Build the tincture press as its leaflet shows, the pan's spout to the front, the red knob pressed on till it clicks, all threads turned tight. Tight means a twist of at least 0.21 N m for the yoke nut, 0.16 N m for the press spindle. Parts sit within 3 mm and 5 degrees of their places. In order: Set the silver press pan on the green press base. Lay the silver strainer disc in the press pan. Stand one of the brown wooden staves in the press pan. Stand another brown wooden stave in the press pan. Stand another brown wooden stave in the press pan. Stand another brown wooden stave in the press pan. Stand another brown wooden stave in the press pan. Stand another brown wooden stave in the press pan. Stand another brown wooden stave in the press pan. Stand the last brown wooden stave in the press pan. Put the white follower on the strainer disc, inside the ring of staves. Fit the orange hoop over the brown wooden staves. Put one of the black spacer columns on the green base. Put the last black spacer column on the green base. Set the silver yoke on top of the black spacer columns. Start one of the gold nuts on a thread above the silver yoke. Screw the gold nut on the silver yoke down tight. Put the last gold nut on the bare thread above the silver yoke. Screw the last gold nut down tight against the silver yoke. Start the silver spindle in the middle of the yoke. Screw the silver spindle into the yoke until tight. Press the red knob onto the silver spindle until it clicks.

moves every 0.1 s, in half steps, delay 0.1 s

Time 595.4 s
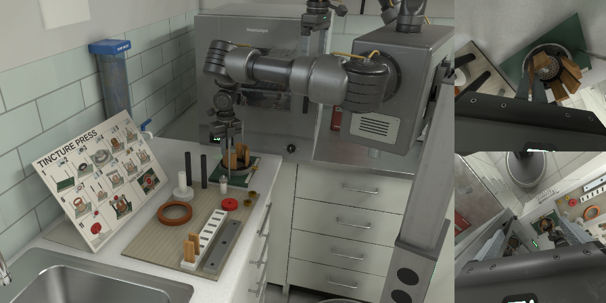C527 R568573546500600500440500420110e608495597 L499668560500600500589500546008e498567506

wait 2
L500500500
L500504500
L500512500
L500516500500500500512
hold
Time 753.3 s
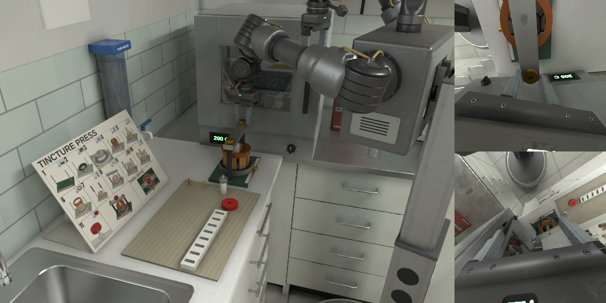C527 R568573546500600500440500420110e607495597 L516647587500600500414500551034e520555528

L500500500500494500500
L503500501500500500483
hold
hold
hold
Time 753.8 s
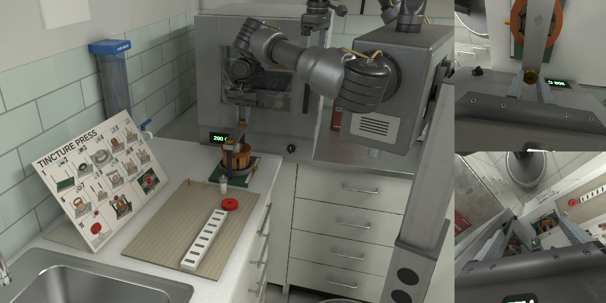C527 R568573546500600500440500420110e607495597 L516647587500600500408500538026e520556528

L500500500500506500500
L500500500500536500500
L500500500500570500500
L500500500500592500500
L500500500500598500500
L500498500500598500500e499494498
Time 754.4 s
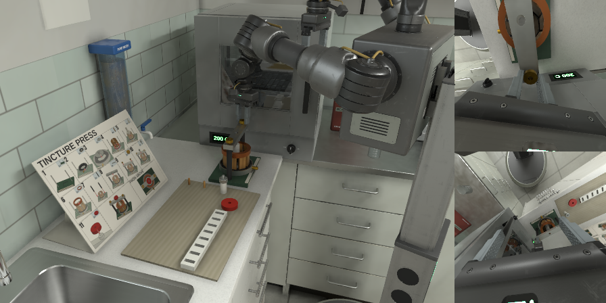C527 R568573546500600500440500420110e607495597 L516647587500600500433500574027e521553529

L498498501500590500500
L498498501500560500500
hold
L499500503503508501500
hold
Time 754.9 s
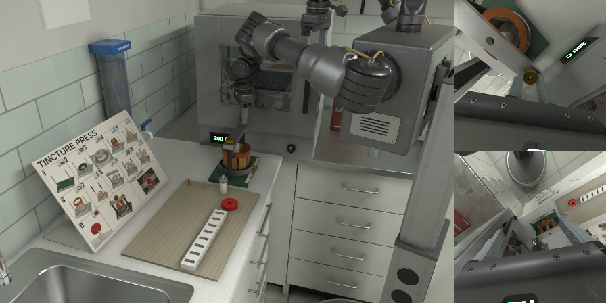C527 R568573545500600500440500420110e607495597 L516647587501600499477501597025e521553529

hold
L499500503500502500500
hold
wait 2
L499500503500546500500e497502497
L499500503500592500500e497502497
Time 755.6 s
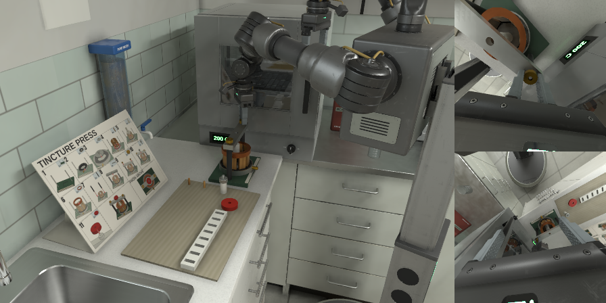C527 R568573545500600500440500420110e607495597 L516647587500600500479500598025e521553529

L499500503500620500500e497506499
L501500502500614500512
L501500502502578499500
hold
hold
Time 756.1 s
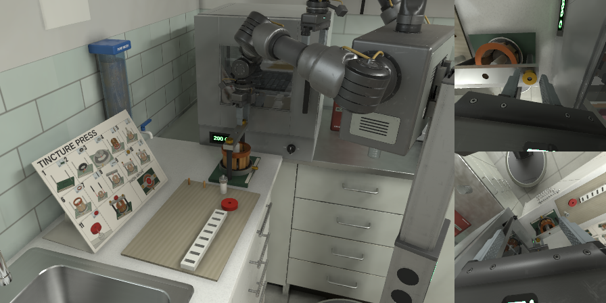C527 R568573546500600500440500420110e607495597 L516647587500600500555500584040e521553529

L500494500
L499474498
L497454497500498500506
L490450491500494500500
L481460483498488501500
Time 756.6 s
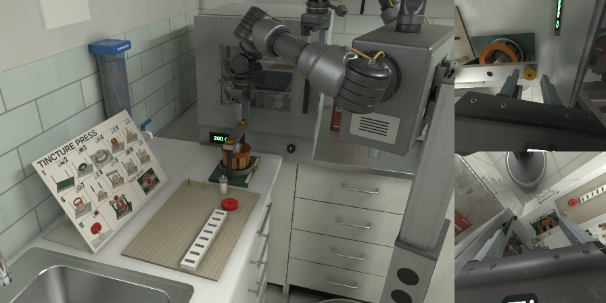C527 R568573546500600500440500420110e607495597 L515641587500600500554500584046e521549528

L468480471500480500500
L454494461500472500500
L441508449500466500500
L436514442500460500500
L434522437500458500500
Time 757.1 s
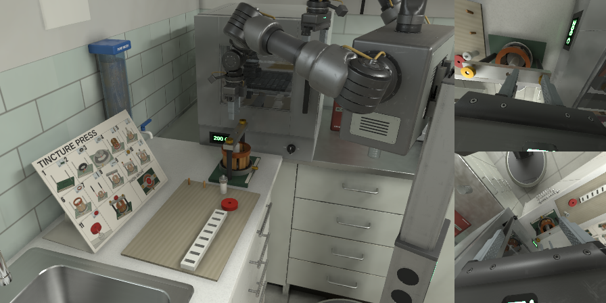C527 R568573546500600500440500420110e607495597 L505638578500600500535500594046e513546521

L438528433500458500500
L443532431500458500500
L446532428500458500500
L451534424500458500500
L458534419499458498500
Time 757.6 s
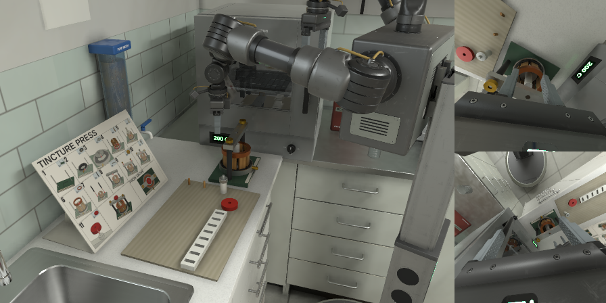C527 R568573546500600500440500420110e607495597 L490645561500600500500500600046e499551506

L470534417499458498500
L483534412498458501500
L500534413498460501500
L515534414500460500500
L533534420500460500500
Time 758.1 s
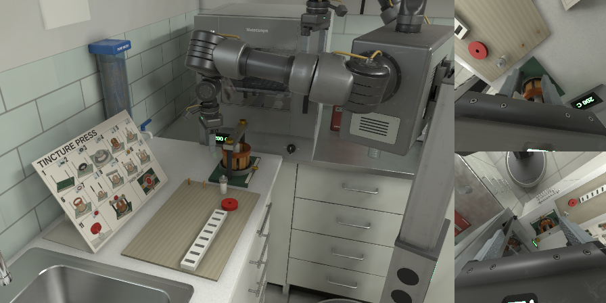C527 R568573546500600500440500420110e607495597 L486654540500600500465500594046e488557487

L542532429500460500500
L544534446500466500500
L540534458500474500500
L531528474499482498500
L522522484499488498500e497510492
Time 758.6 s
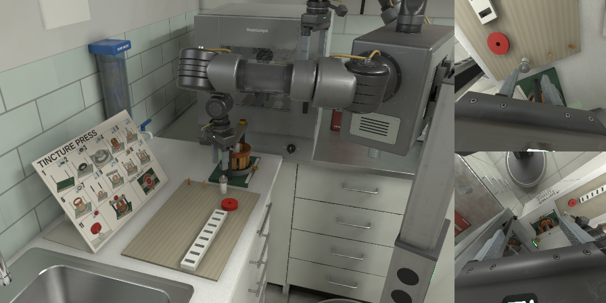C527 R568573545500600500440500420110e607495597 L495662526500600501440499580046e483564474

hold
L504504499500498500500
hold
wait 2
L500516500
L500530500
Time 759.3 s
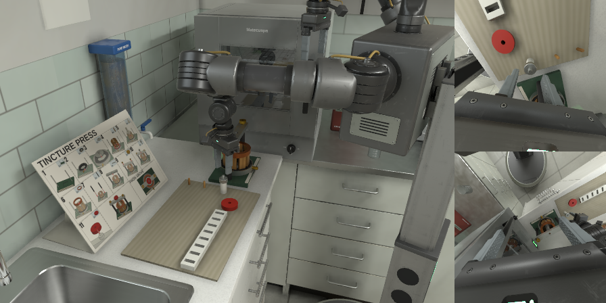C527 R568573546500600500440500420110e608495597 L497664524500600500436500577046e483566473

L502542499
L500542500
L500536500
L500526500
L502514499
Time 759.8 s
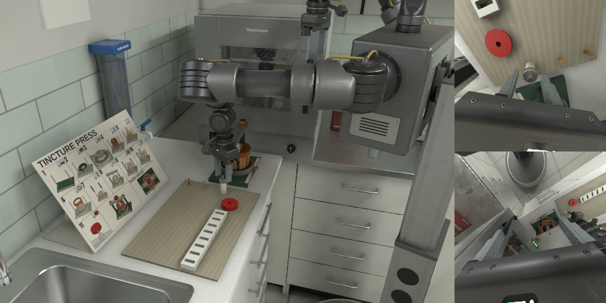C527 R568573546500600500440500420110e608495597 L497673524500600500436500577046e484572474

hold
hold
hold
L500500500500500500474
hold
hold
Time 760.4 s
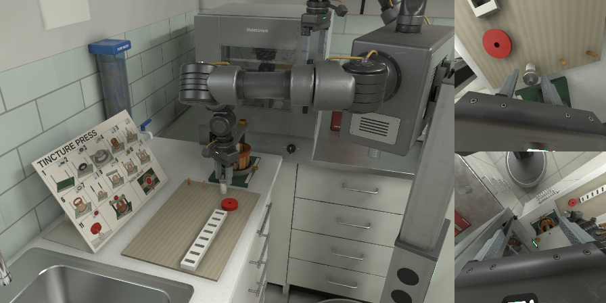C527 R568573546500600500440500420110e608495597 L497675524500600500437500577045e484574474

hold
hold
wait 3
L500474500
L500446500
L497412503500498500500
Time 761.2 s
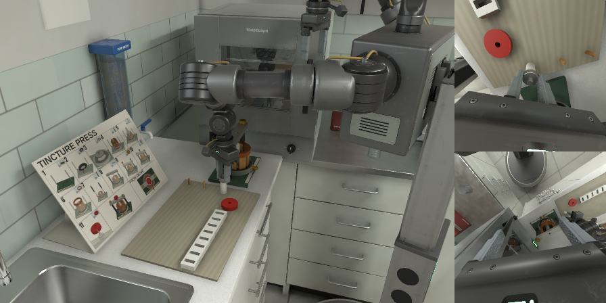C527 R568573546500600500440500420110e608495597 L497672524500600500437500577028e484573474

L493396509500492500500e499424492
L477394523498482501500
L465404538498472501500
L464410558500464500500e518434538
L468410571500460500500e525430551
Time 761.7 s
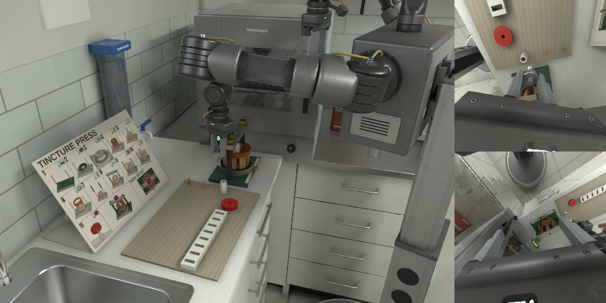C527 R568573545500600500440500420110e607495597 L492649529500600500426500568028e484557474

L487418575500460500500e533430562
L506426575500460500500e536442565
L523446568500462500500e534460560
L533464562500462500500e531478557
L541482560500462500500e531486557
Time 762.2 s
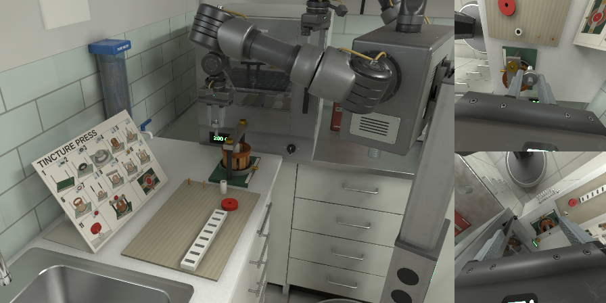C527 R568573546500600500440500420110e607495597 L492632547500600500408500539028e491543488

L546492558500460500500e533488556
L553498557500460500500e531500555
L556502554500462500500e529506551
L551506546502468499500
L539512533500474500500
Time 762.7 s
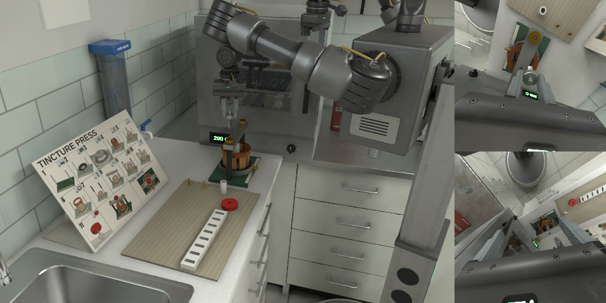C527 R568573546500600500440500420110e607495597 L504630561500600500400500507028e499541502

L526518518500482500500
L514522510500490500500
L506518504502494499500
hold
hold
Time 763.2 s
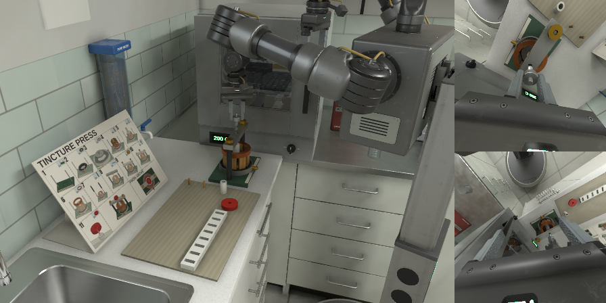C527 R568573546500600500440500420110e607495597 L509635565501600500400501495028e502545507

hold
L502508499
L502516499
L501522497
L499520498
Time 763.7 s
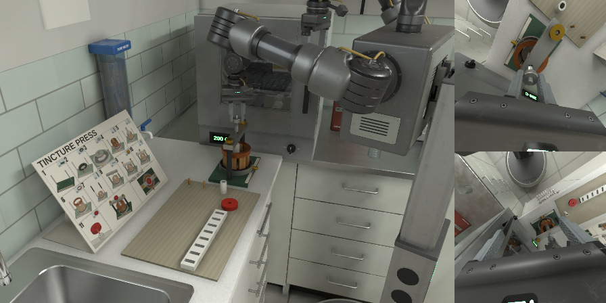C527 R568573546500600500440500420110e607495597 L509637565500600500400500495028e501547507

hold
L500504500
hold
hold
L501512502
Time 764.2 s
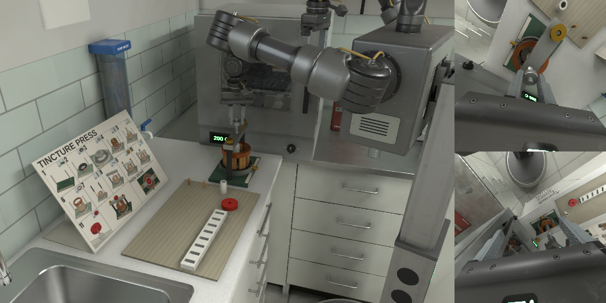C527 R568573546500600500440500420110e607495597 L509639565500600501400500495028e501548507

L500524500
L500530500
L500524500
L502518499
L502514499499508503500
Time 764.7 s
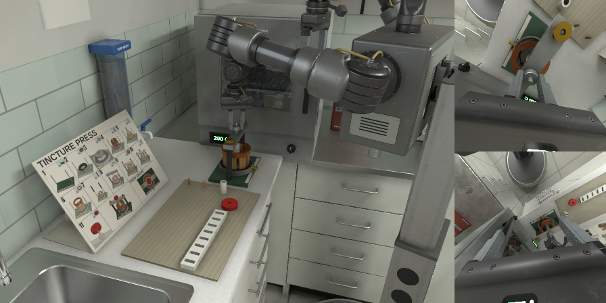C527 R568573546500600500440500420110e607495597 L509644565501600500400501495028e501552508

L502508499501546502500
L500502500500590500500e512476509
L500502500500616500500
L500502500498622501500
L500502500500622500500
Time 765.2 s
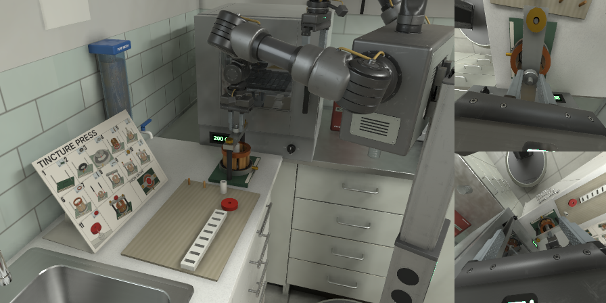C527 R568573545500600500440500420110e607495597 L509645565500600500414500552028e502549509

L502502499500622500500e517472511
L502502499500622500500
L502502499501624502500e512484509
L502502499500622500500
L502502499500622500500e503498503
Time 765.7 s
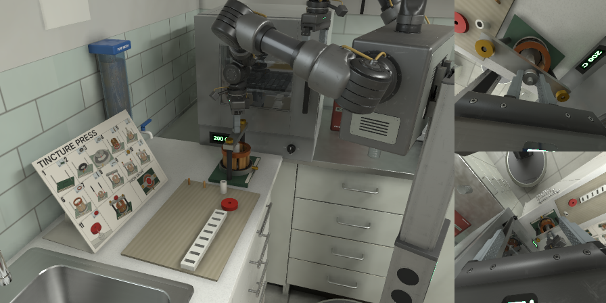C527 R568573546500600500440500420110e607495597 L509645565500600500502500600028e505543511

L502502499500622500500e497506499
L502502499500622500500
L502502499500622500500e500500500
L502502499500622500500e497504499
L501502497500624500500
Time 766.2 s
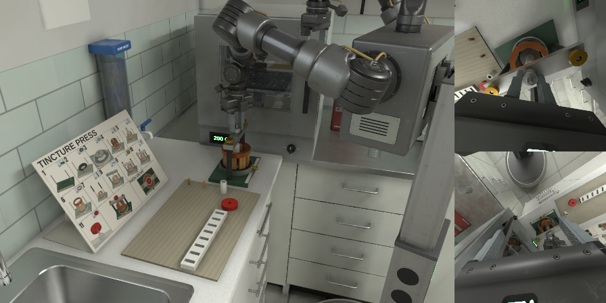C527 R568573546500600500440500420110e608495597 L509646565500600500587500550028e506542512

L501500497500622500500e497504499
L501500497500624500500e497504499
L501500497500620500500e498504501
L499500498500622500500e501502502
L499500498500622500500e501502502
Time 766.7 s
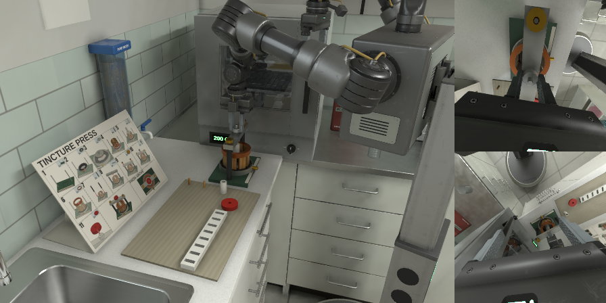C527 R568573546500600500440500420110e607495597 L509646565500600500587500450028e506543511

L499500498500624500500e500500500
L499500498500622500500
L499500498500620500500
L499500498501614502500
L500500500501576502500
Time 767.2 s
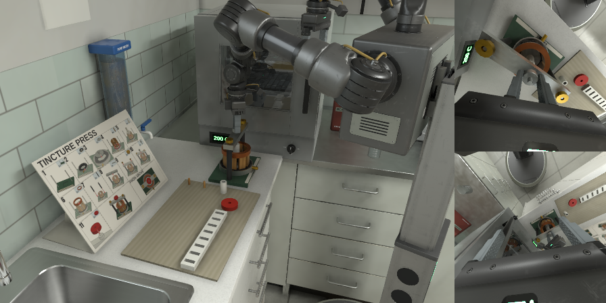C527 R568573546500600500440500420110e607495597 L509646565500600500501500400028e507541512

L500500500500526500510
L500500500500460500509
L500500500500412500500
L500500500500384500500
L499500498500378500500
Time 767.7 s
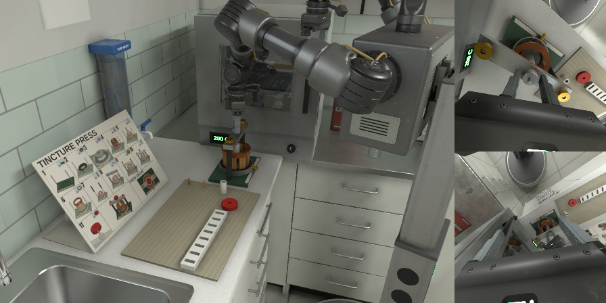C527 R568573546500600500440500420110e607495597 L509646565500600500516500401037e507541512

L500500500500378500500
L500500500500378500500
L500500500500378500500
L500500500500378500500
L500500500500378500500
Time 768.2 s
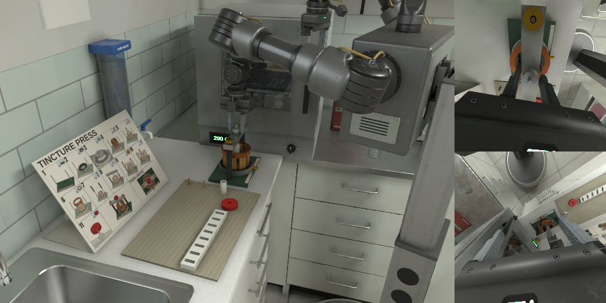C527 R568573546500600500440500420110e607495597 L509646565500600500593500464037e503548510

L500500500500376500500
L500500500500376500500
L502500499500380500500e497510499
L500500500500378500500e501504502
L500500500498378501500e503494503
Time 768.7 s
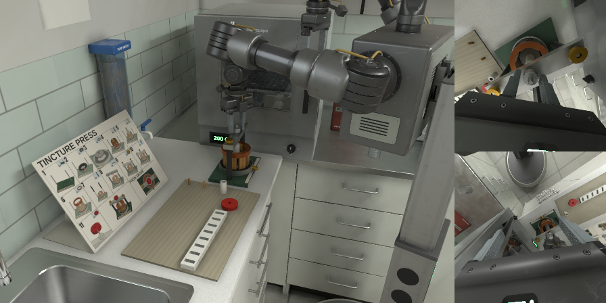C527 R568573546500600500440500420110e607495597 L509646565500600500578500562037e500555508

L502500499500378500500e500500500
L502500499500378500500e503494503
L500500500500378500500
L500498500500378500500e500500500
L500500500500378500500e500502500
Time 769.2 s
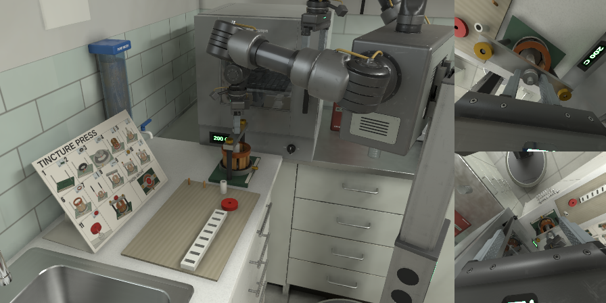C527 R568573546500600500440500420110e607495597 L509646565500600500486500599037e501554509

L500500500500378500500e503494503
L500500500500378500500e503494501
L500498500500378500500e500500500
L502500499500378500500e500500500
L500500500500378500500e497504497
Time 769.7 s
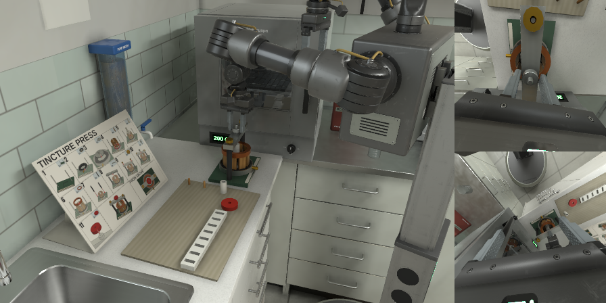C527 R568573546500600500440500420110e608495597 L509646565500600500407500537037e501554509

L500500500500380500500e499496498
L500500500500378500500
L500500500500378500500e497512499
L500500500500386500500e497512499
L500500500500424500500
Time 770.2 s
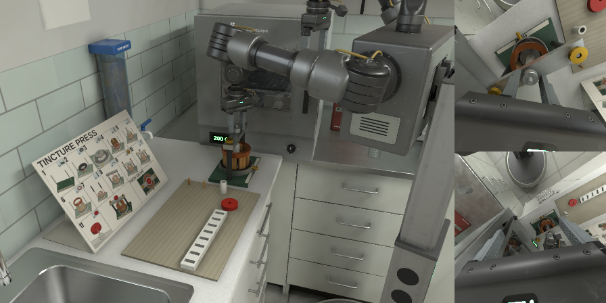C527 R568573546500600500440500420110e607495597 L509646565500600500421500439037e500556509

hold
L502500499500494500500
L500498500502500499483
hold
hold
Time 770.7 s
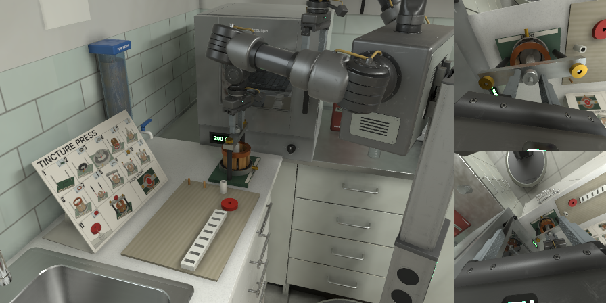C527 R568573546500600500440500420110e607495597 L509646565500600500437500422035e500556508

hold
hold
hold
L500500500500546500500
L500500500500594500500e508476505
L500500500500620500500
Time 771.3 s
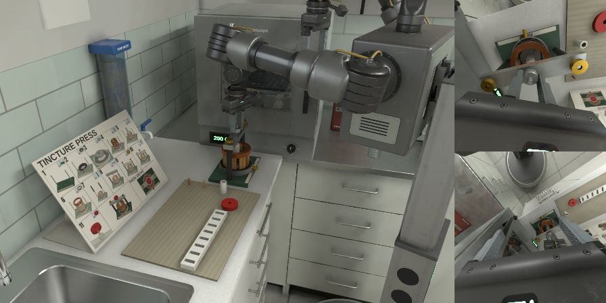C527 R568573546500600500440500420110e607495597 L509646565500600500424500435028e500556508

L500500500500622500500
L500500500500622500500e511472507
L500500500500624500500
L500500500501622502500
L500500500501622502500e516468509
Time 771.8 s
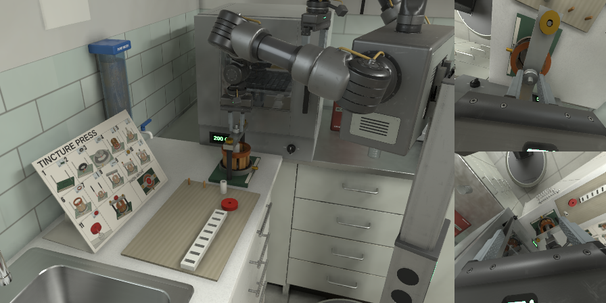C527 R568573546500600500440500420110e608495597 L509646565500600500406500533028e502549510

L500500500500622500500
L500500500501622502500
L500500500501622502500e508488504
L500500500500622500500e500500500
L500500500500622500500e497504497
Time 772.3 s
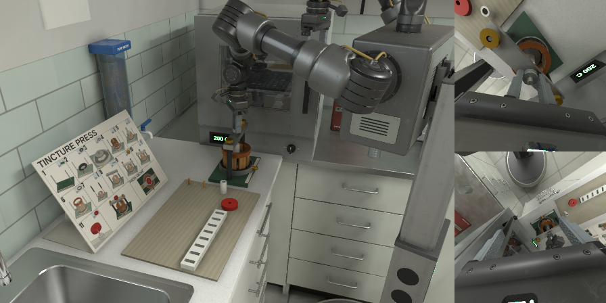C527 R568573546500600500440500420110e607495597 L509646565500600500481500598028e506543512

L500500500500622500500e500500500
L500500500500622500500e500502500
L500500500500622500500
L500500500500624500500e500500500
L500500500500624500500e499498498
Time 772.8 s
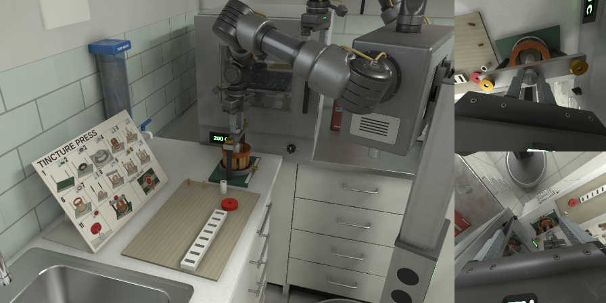C527 R568573546500600500440500420110e608495597 L509646565500600499575500567028e506543512

L500500500500622500500e497504497
L500500500500622500500e500500500
L500500500500622500500e497502497
L500500500500622500500
L500500500500624500500e499500498
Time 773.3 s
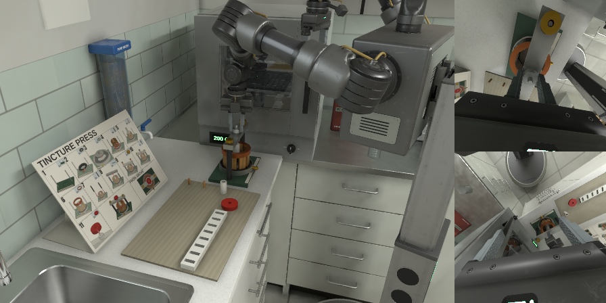C527 R568573546500600500440500420110e608495597 L509646565500600500595500469028e506543512

L500500500500622500500
L500500500500622500500e497502497
L500500500500622500500
L500500500499622498500
L500500500500616500500
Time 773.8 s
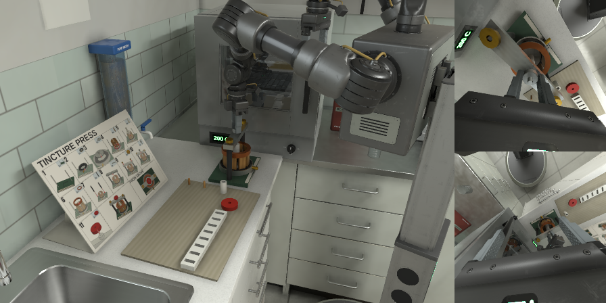C527 R568573546500600500440500420110e608495597 L509646565500600500522500402028e506543512

L500500500500578500500
L500500500500526500510
L500500500500460500509
L500500500500410500500
L499500498500382500500
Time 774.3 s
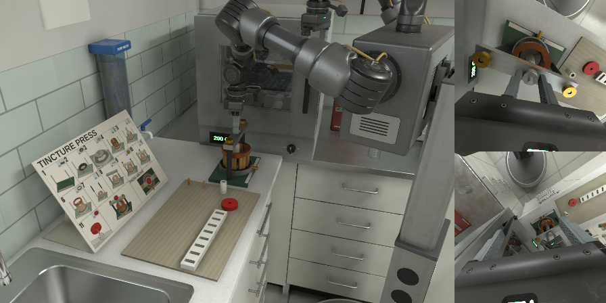C527 R568573546500600500440500420110e607495597 L509646565500600500506500400037e507541512

L499500498500378500500
L500500500500378500500
L502500499500378500500
L502500499500378500500
L500500500500378500500
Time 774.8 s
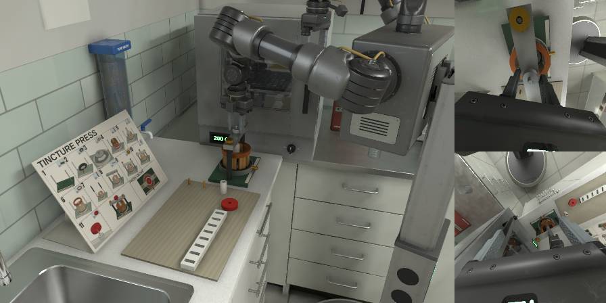C527 R568573546500600500440500420110e608495597 L509646565500600500584500445037e503547510

L500500500500378500500
L500500500500378500500
L500500500500380500500e492524496
L500500500500378500500e498512501
L500500500500378500500e501504502
